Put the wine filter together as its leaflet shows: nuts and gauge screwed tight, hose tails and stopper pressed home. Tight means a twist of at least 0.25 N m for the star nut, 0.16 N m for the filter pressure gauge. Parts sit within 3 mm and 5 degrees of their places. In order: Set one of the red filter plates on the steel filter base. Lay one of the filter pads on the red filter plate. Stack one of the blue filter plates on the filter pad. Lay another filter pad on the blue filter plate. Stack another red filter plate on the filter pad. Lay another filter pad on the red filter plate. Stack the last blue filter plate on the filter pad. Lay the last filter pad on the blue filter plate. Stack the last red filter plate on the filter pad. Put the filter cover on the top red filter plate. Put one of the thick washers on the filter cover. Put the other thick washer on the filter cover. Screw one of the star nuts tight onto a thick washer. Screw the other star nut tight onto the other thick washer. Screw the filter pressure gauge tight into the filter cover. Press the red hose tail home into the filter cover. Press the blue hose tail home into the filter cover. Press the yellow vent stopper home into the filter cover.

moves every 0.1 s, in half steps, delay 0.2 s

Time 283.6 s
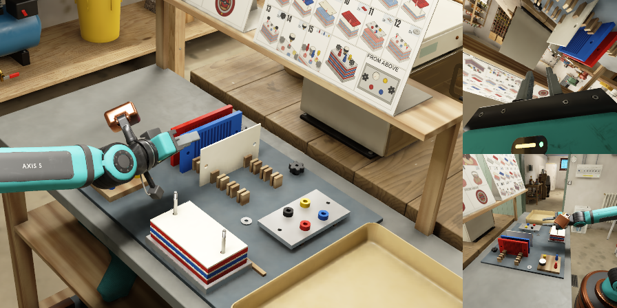C534 R490736619568522570436564542026

R524518622508534570500
R524522620505534568500
R523526616503534569500
R522532610499534567500
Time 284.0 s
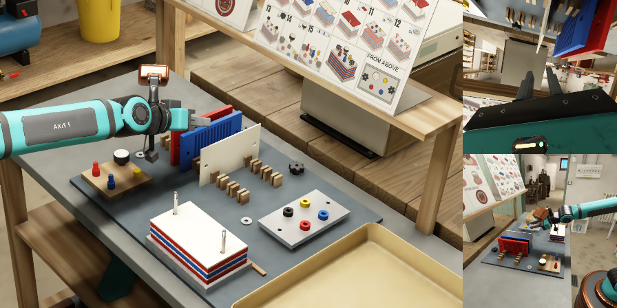C534 R495739640566548558426532559026

R518542600496530564500
R512544581496524554500
R506540552497514535500
R501528526498508521500
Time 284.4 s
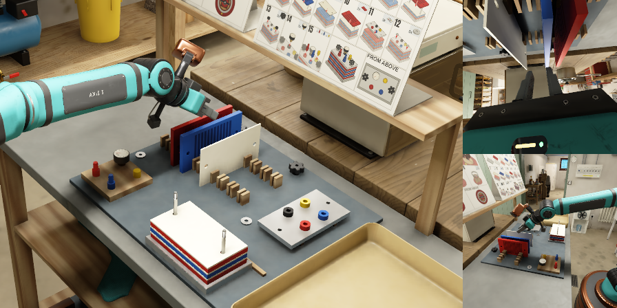C534 R498747659551573545432503573026

R500516508
R500506502
hold
hold
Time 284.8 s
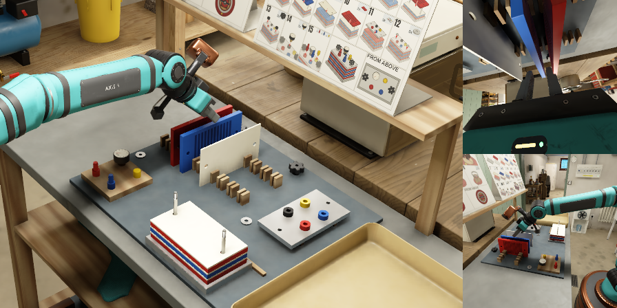C534 R498750661548576543433500575026

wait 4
R499498496
hold
hold
hold
R500514498
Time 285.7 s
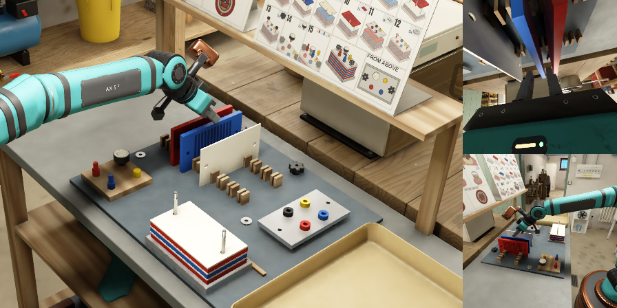C534 R498750661548576543433500574026

R498528498
R498540498
R498540498
R500530498
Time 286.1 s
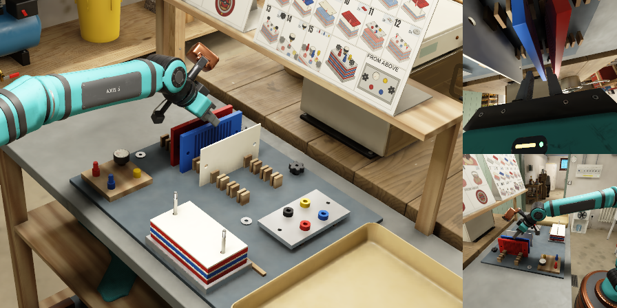C534 R498755661548576543433500574026

hold
R500504498
R500500498500500500474
hold
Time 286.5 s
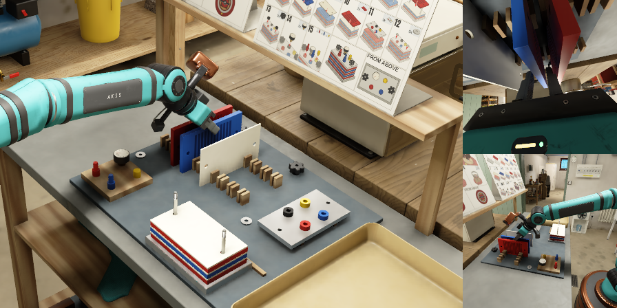C534 R498758661548576543433500574026

hold
hold
R498494498
R498478498
R498454498
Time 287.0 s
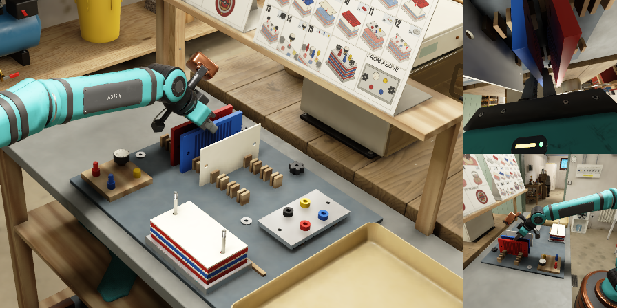C534 R499758661548576543433500574012

R500414498
R500378498500500500500
R500360498
R499360496502500498500
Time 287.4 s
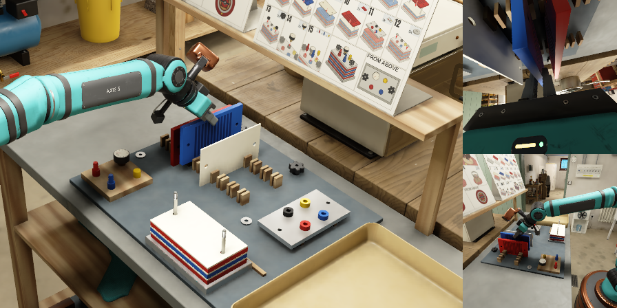C534 R499744661548577543433500574012

R499380484504496487500
R500404467507492472500
R498430439507484452500
R498450417506478436500
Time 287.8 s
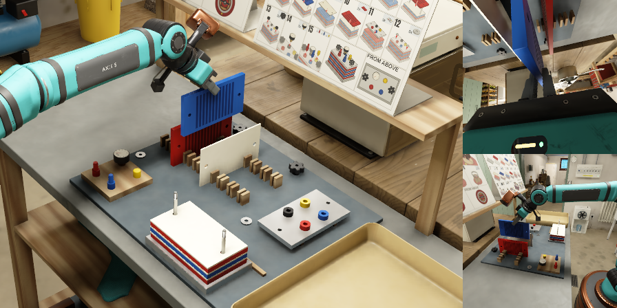C534 R499727659551573545432503573012

R496468399502474428500
R493484393497470425500
R490496390493468426500
R486504391491466426500
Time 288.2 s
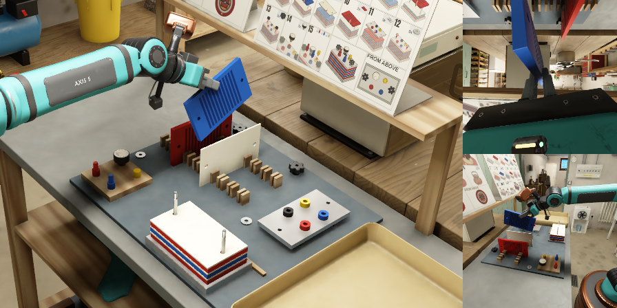C534 R499720644568548555428529563012

R486508387489466427500
R485512383486468427500
R484516379483470426500
R483518375484470428500
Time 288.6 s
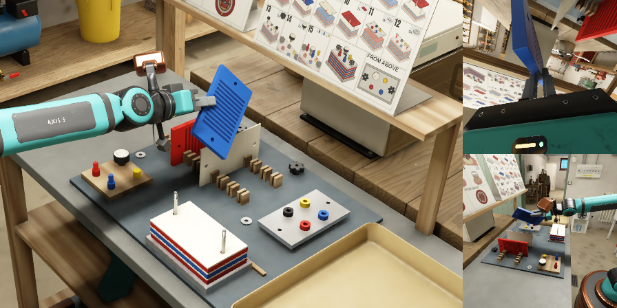C534 R497722625571520568437562547012

R484522377482470432500
R482526381479470437500
R481532383478472443500
R479536386478470449500
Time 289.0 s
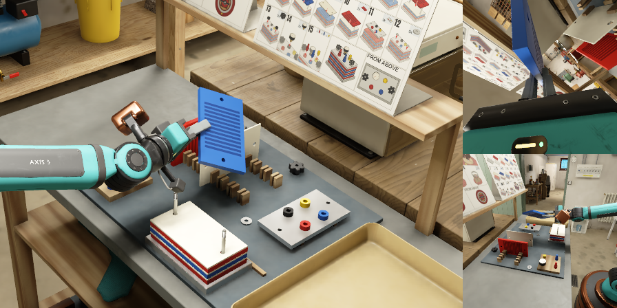C534 R494726602559499580465590527012

R479538386478468453500
R481542385480466459500
R481546385480466463500
R481550385484462469500
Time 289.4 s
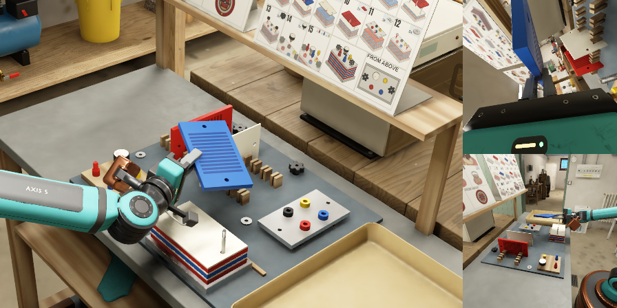C534 R491734583542496591487599510012

R479556386485458476500
R484554401491460484500
R490544429495470493500
R494528460
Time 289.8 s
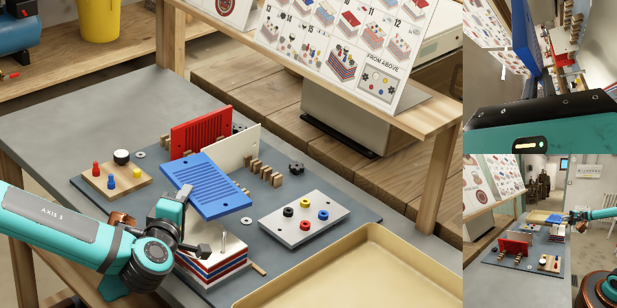C534 R488742566522499598499600501012

R496512482500492500500
hold
hold
hold
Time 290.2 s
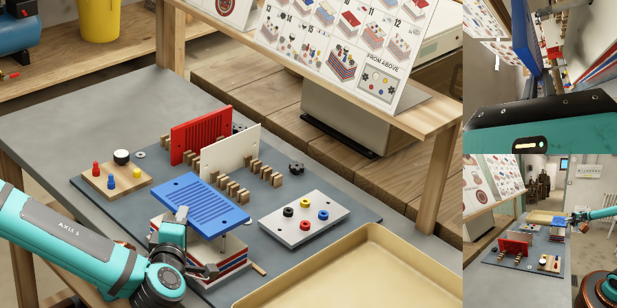C534 R487746561514500599500600500012

R500498500
hold
R500498500502500498500
R498502500
R498508500
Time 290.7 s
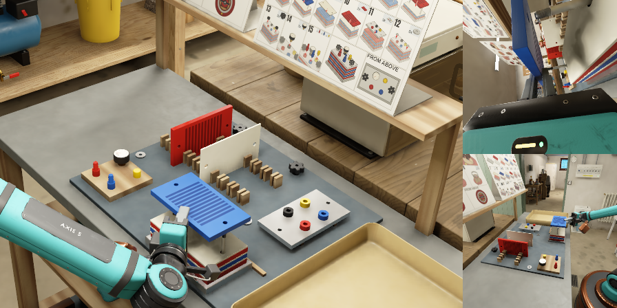C534 R487747561514500599500600500012

R498516500
R498524500
R498532498
R498538498
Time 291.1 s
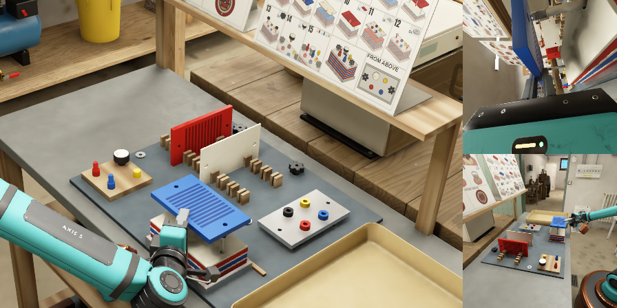C534 R487749561514499599500600501012

R498526498
R498512500
hold
hold
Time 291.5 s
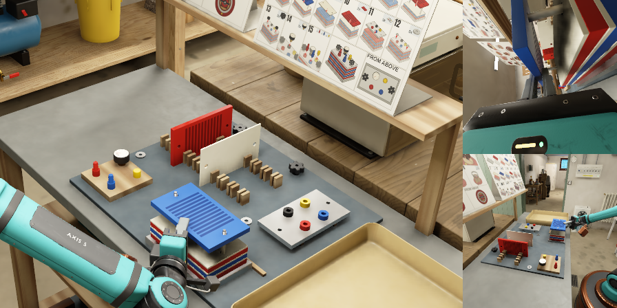C534 R487754561514499599500600501012

hold
hold
hold
R496498501
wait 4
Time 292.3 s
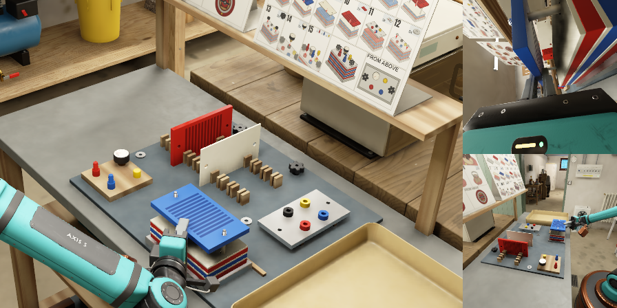C534 R487755562514500599500600500012

R498502500
R498508500
R498514500
R498516500
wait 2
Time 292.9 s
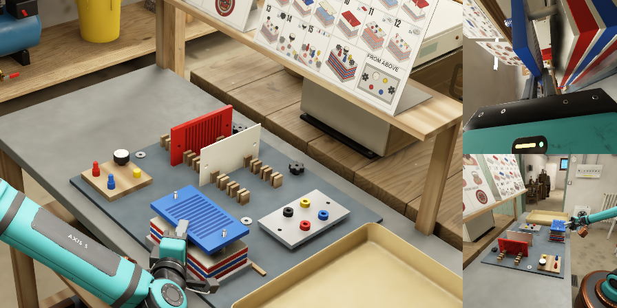C534 R487756562514499599500600501012

hold
hold
R498498500502500500512
hold
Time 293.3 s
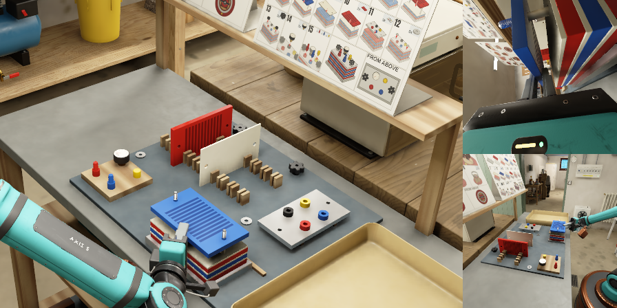C534 R487758562514500599500600500012

hold
R498498498500500498500
R493500493
R480502484
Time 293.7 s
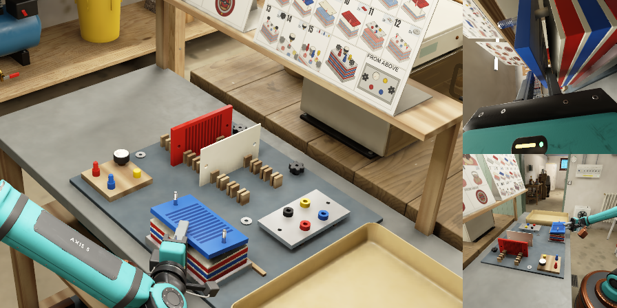C534 R487758562514499599500600501024

R468504472500500500500
R456506464
R451500461500504498500
R454488462499508494500
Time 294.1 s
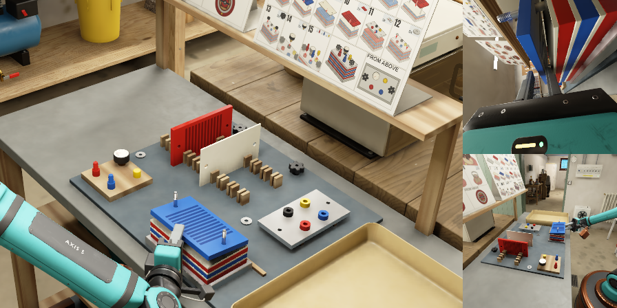C534 R482759557514499599501600501024

R460468473498518492500
R467448490498530490500
R481434518503540493500
R497428547508544500500
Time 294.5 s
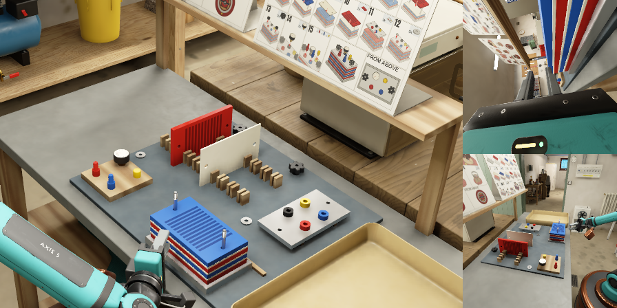C534 R477755553523499597504600500024

R510430569515544511500
R520438582520538520500
R527446584524532526500
R532456587525528532500
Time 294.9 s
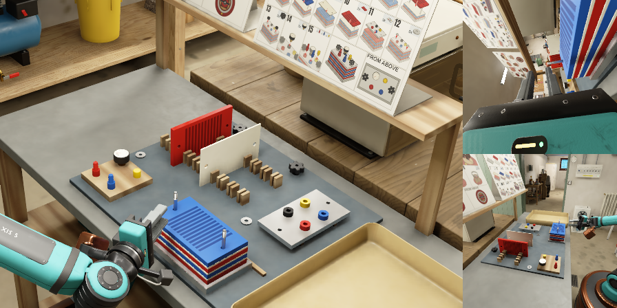C534 R477744563546495589501600505024

R536462591525524536500
R537466595526522540500
R540470600525522546500
R543474606525522552500
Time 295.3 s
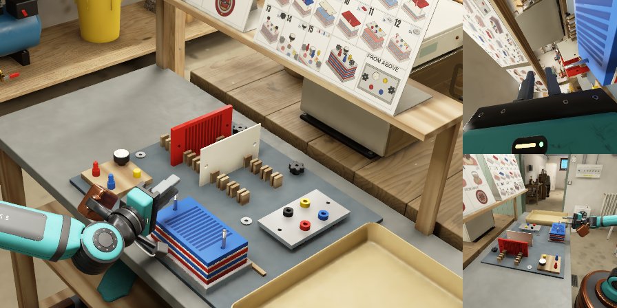C534 R484736580562493578481596523024

R547480611524522558500
R547486615523522563500
R546490619522522567500
R545496622518522572500
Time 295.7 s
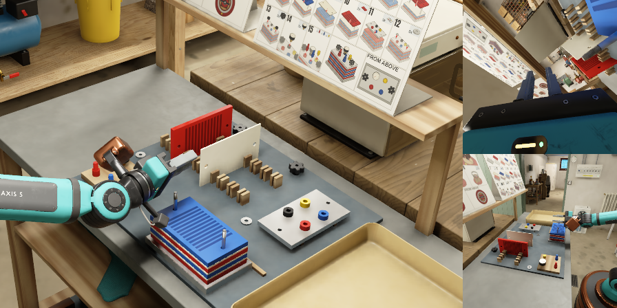C534 R491733596571504570459583537024

R545502622517522574500
R544506618514526573500
R543510614512528571500
R540514610510530569500
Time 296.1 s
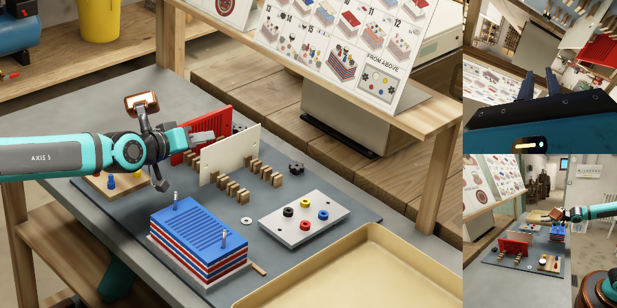C534 R499733616574528561435555552024

R540522606508530570500
R539534604506528570500
R536546597503526569500
R529560584502520563500
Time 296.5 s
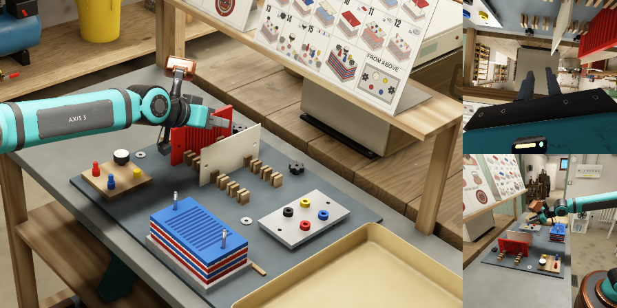C534 R506737634566556550429524567024

R519564564500514551500
R511554536498508533500
R504538518497504517500
R501522504497502507500
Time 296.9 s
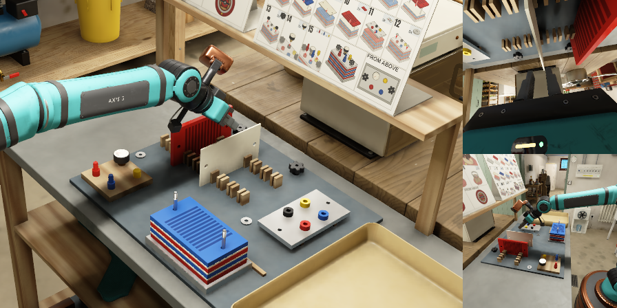C534 R511748647549575544433501574024

R498512500
hold
hold
hold
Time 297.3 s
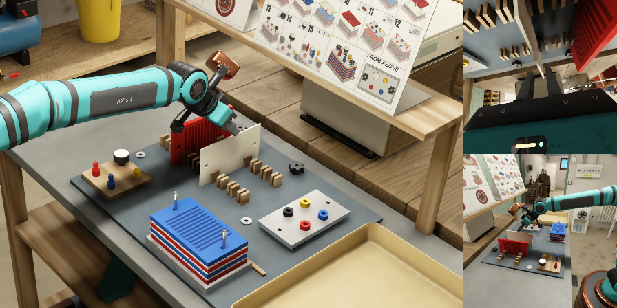C534 R511751648548577543433501574024

hold
hold
R500496498
hold
hold
R499498496
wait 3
R498512500
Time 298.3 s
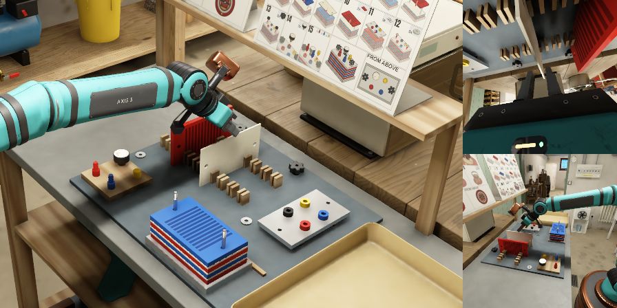C534 R511751647548577543433501574024

R498528500
R500540498
R500540498
R500528498502500502500
hold
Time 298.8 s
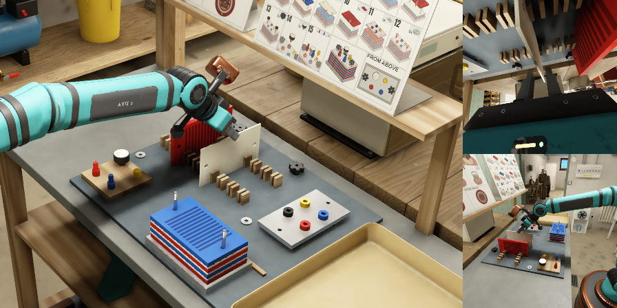C534 R511755647548577543433501574024

R498504498
R498500498500500500476
hold
hold
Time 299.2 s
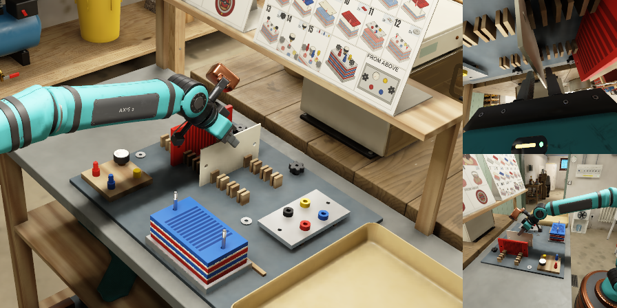C534 R511758647548577543433500574022

hold
R498494498
R498478498
R498456498
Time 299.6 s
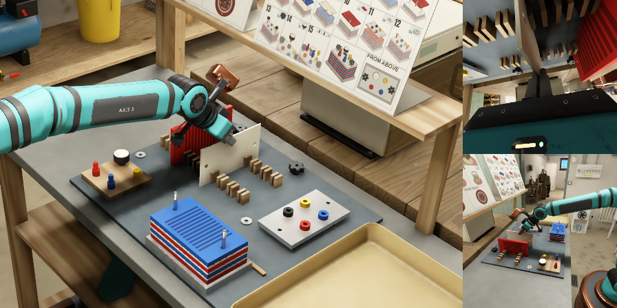C534 R511758647548577543433500574003

R500422498
R499398496501498496500
R499392484503496483500
R495402466504492467500
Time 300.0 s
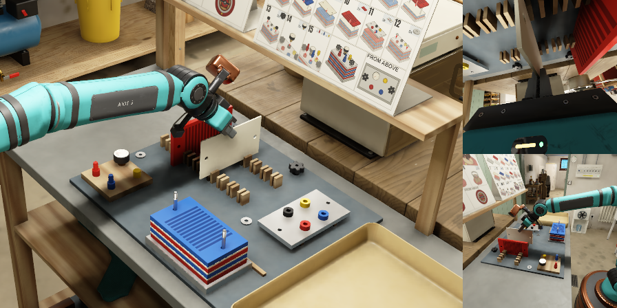C534 R511748647548576543433500574003

R491422445502486447500
R488436427501480433500
R483452416498474427500
R480464410495472425500
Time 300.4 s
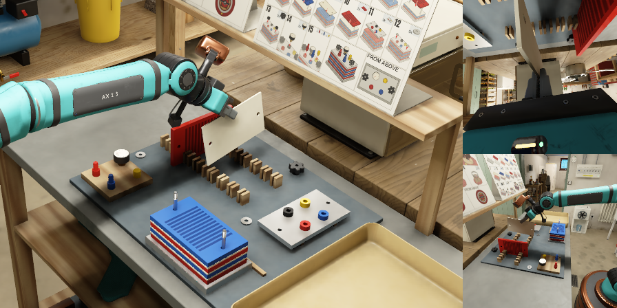C534 R510733638565558549430521568003

R477474407491470426500
R475480405489470427500
R473484403488470427500
R472488400486470427500
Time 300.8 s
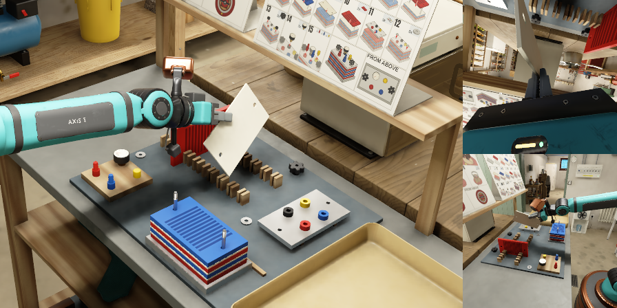C534 R507729622574529560435554554003

R473492395483472426500
R471496394482470428500
R466504393480468431500
R464510393477466435500
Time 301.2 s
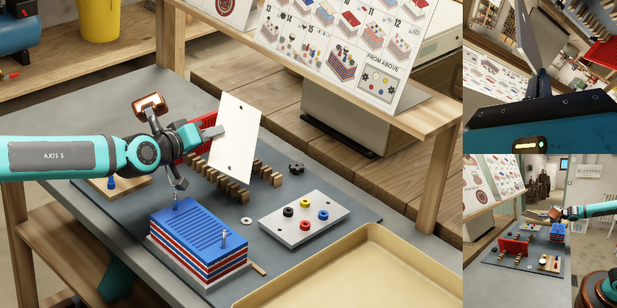C534 R502728605570504572457582538003

R462516391476464440500
R462522391475462446500
R460530392474460452500
R460538392475458458500
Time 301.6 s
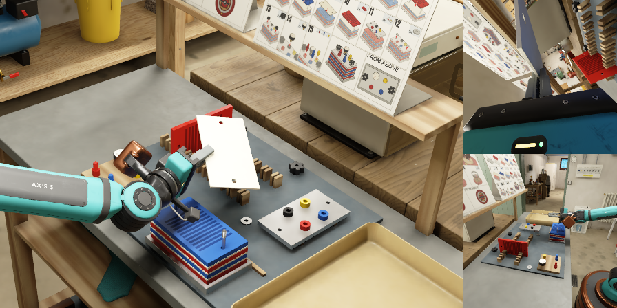C534 R497730589554493584480596521003

R462544393476456464500
R463556395480452473500
R467562405485454485500
R476558429493464493500
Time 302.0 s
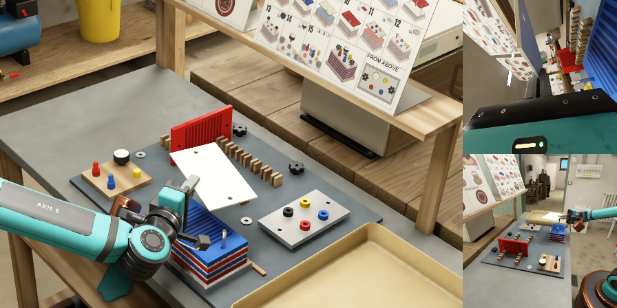C534 R489740569527497596500600503003

R486542460496478501500
R495524483
R499512494
hold
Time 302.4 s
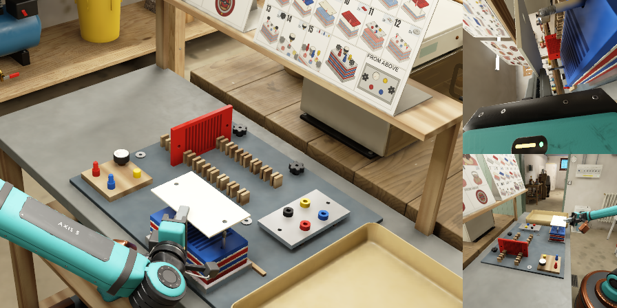C534 R487747562514500599501600500003

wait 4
R498498500
R498498502
hold
hold
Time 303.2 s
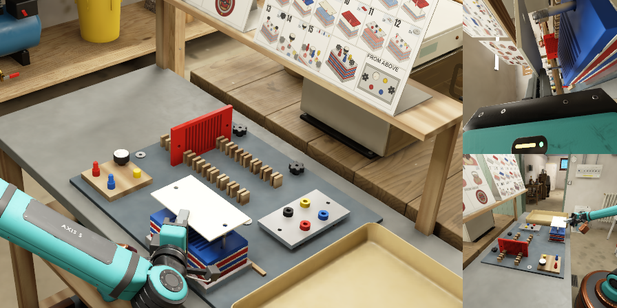C534 R487748561514500599500600500003

hold
R496500499502500502500
R496502499
R496506499
R498508498
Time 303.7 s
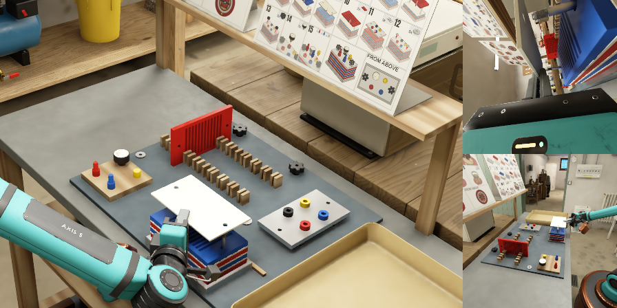C534 R487748562514499599500600501003

R498514498
R498520498
R498530500
R498536500
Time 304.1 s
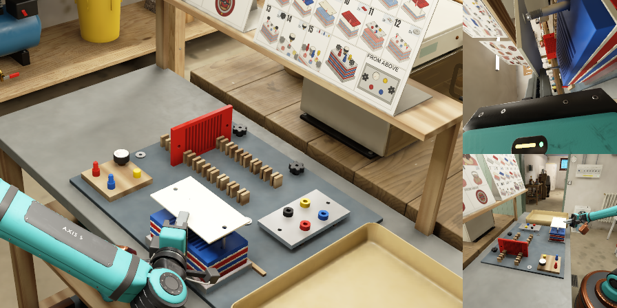C534 R487750561514499599500600501003

R498528500
hold
hold
hold
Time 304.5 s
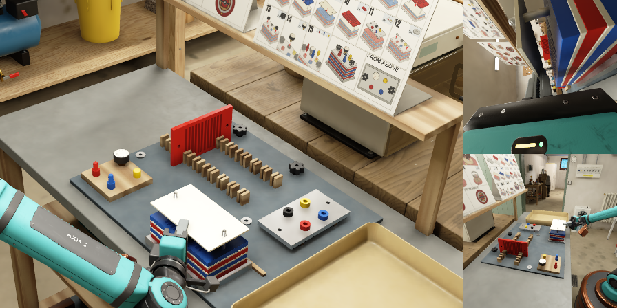C534 R487755562514499599500600501003

hold
R498498498500500500515
hold
hold
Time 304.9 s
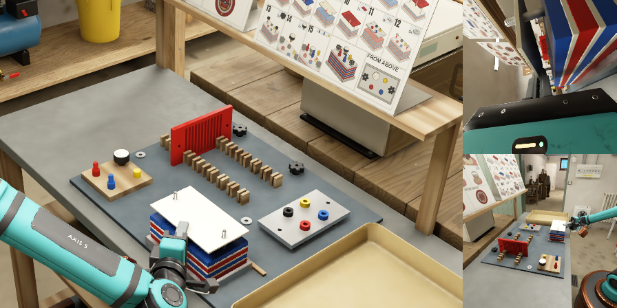C534 R487756562514499599499600501016

hold
R493498495
R481502485
R468504474
R456508462
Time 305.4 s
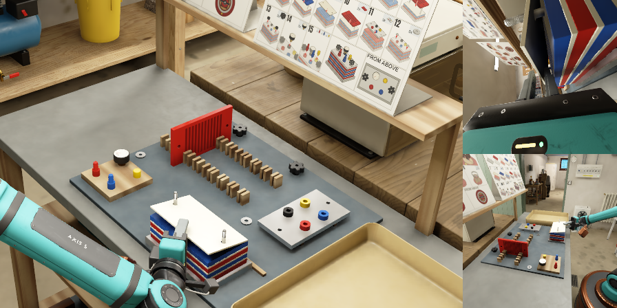C534 R486756561514499599499600501018

R456500462500502498500
R462488471499504494500
R470466492498512492500
R476446515499520494500
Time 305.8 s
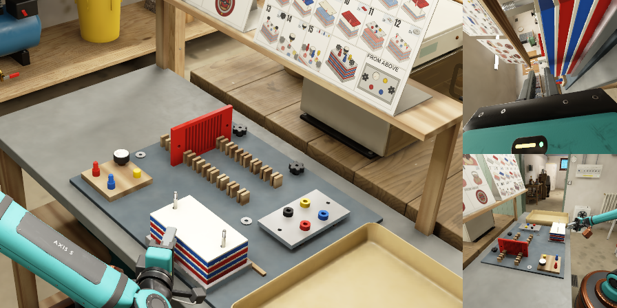C534 R479756555515499599500600501018

R485436546502528500508
R492436575505532507500
R500442594509534516500
R506452603515530524500
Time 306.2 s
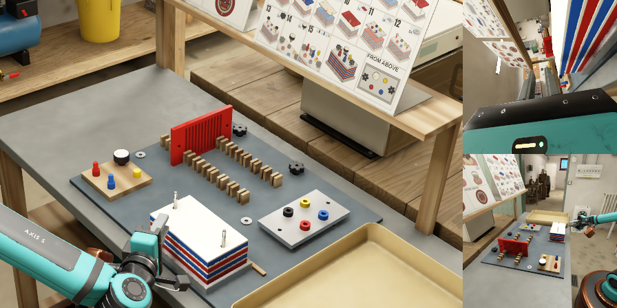C534 R477747561528499596502600501026

R511460604516526531500
R513470606519524535500
R515474607518522539500
R516478609519520543500
